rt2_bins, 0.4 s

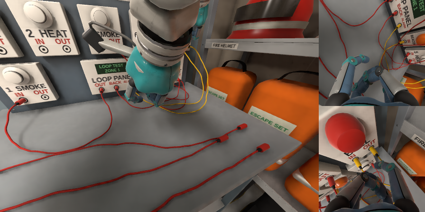R 682 -119 253, 69 -2 -73, -64 -49 -59, 0, tips 0 24 80, 16 0 123, 0 -5 97, -17 0 124. L 391 29 136, 57 24 -79, 61 53 59, 0, tips 0 -24 79, 17 0 123, 0 5 96, -17 0 123. Base. Head 0 32. Camera 166 0 246, 85 0 -53, 0 -100 0

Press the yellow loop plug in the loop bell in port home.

0 125 151 119 128 128 128 255 128 128 128 128 128 128 128 128 128 128 128 128 73 155 136 153 137 157 255 128 128 127 128 128 128 128 128 128 128 128 128 128 128 128 128 128
